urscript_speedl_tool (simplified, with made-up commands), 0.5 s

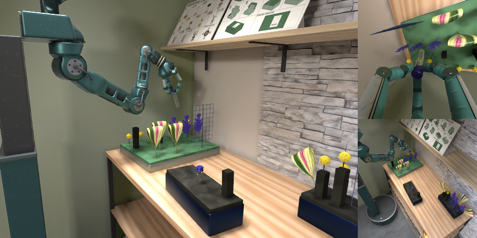R -25 124 1300, 30 91 28, -95 26 17, 21, tips 0 -18 152, 17 10 152, -17 10 152. Base. Camera 489, 0 21 98, 100 -1 0

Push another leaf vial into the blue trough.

speedl(in_tool([0.208, -0.100, -0.080, 0.40, 0.16, 0.15]), a=5)
rq_move(244)
set_thumb([0.000, 0.000, 0.000])
set_index([0.000, 0.000, 0.000])
set_middle([0.000, 0.000, 0.000])
set_base([0.000, 0.000, 0.000])
